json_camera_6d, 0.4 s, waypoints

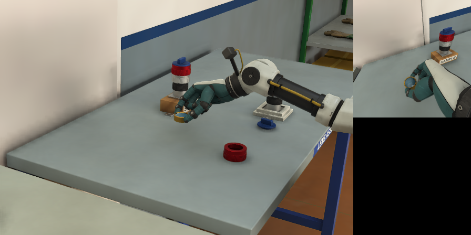R 17 -8 1415, -68 73 -10, -49 -34 81, 20, tips 15 23 124, 15 71 125, 6 44 64, -10 41 57, -22 41 52. Base. Camera 575, 4 -93 -36
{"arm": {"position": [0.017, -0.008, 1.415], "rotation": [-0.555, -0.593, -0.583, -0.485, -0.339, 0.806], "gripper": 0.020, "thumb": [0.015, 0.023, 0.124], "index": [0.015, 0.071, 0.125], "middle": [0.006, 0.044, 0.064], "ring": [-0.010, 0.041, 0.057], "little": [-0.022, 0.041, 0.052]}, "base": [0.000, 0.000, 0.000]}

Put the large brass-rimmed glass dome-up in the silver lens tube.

{"arm": {"position": [0.087, -0.030, 1.464], "rotation": [-0.613, -0.649, -0.451, -0.276, -0.360, 0.891], "gripper": 0.005, "thumb": [0.016, 0.037, 0.121], "index": [0.017, 0.058, 0.122], "middle": [0.006, 0.045, 0.062], "ring": [-0.010, 0.043, 0.055], "little": [-0.021, 0.041, 0.052]}, "base": [0.000, 0.000, 0.000]}
